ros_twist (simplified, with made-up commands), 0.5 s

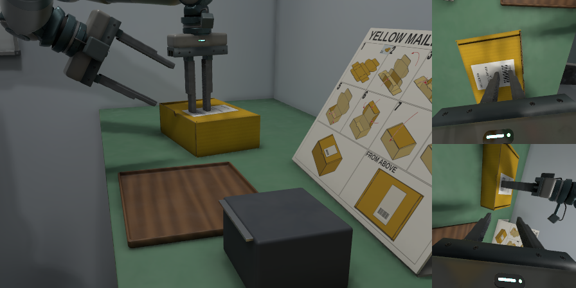R 639 103 166, 84 22 -50, 48 13 87, 70. L 738 227 88, 1 0 -100, -97 -26 -1, 25. Base. Camera 594 -750 290, 18 94 -29, 98 -19 -1

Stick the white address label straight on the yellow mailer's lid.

right_twist: {linear: {x: 0.002, y: 0.001, z: 0.000}, angular: {x: 0.00, y: 0.00, z: 0.00}}
right_gripper: {position: 0.070}
left_twist: {linear: {x: 0.000, y: 0.003, z: 0.023}, angular: {x: 0.00, y: 0.00, z: 0.00}}
left_gripper: {position: 0.025}
cmd_vel: {linear: {x: 0.000, y: 0.000}, angular: {z: 0.000}}
